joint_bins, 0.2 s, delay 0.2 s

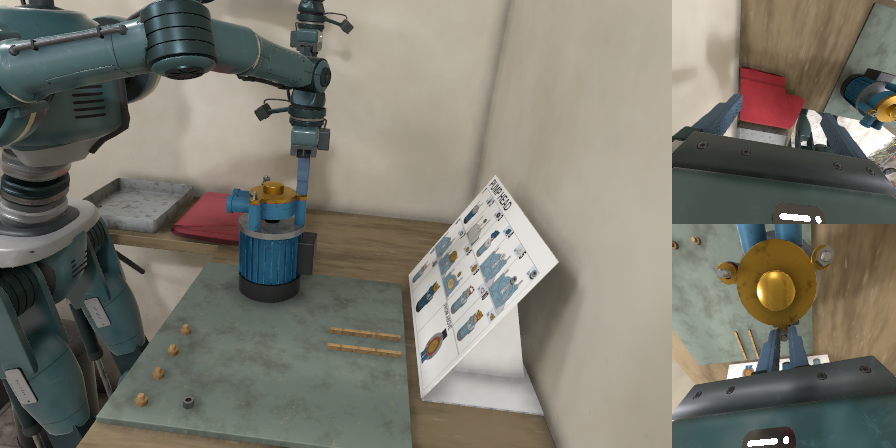R joints 107 2 -109 74 -68 78 61, 485 38 242, 0 0 -100, -9 100 0, 13. L joints -25 129 31 92 125 -88 20, 440 373 396, 0 0 -100, 0 -100 0, 110. Torso joints 468. Base. Camera 602 -899 553, -5 93 -38, 99 8 8

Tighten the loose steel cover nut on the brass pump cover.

133 126 120 128 136 123 209 17 128 128 128 128 128 128 128 255 128 128 128 128
